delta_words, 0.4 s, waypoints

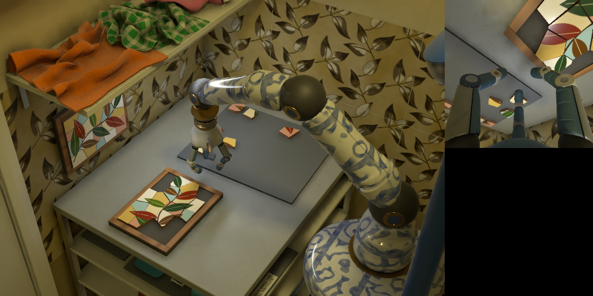R -49 1136 1271, 2 100 8, -94 -1 34, 47, tips 0 -31 147, 27 16 147, -27 16 147. Base. Camera 1206, -1 65 76, 100 1 0

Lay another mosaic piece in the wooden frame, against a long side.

R right 55 down 16 away 144 tipnear 4 cw 1 tipleft 1 open 1t500500500i500500500m500500500 B500500500
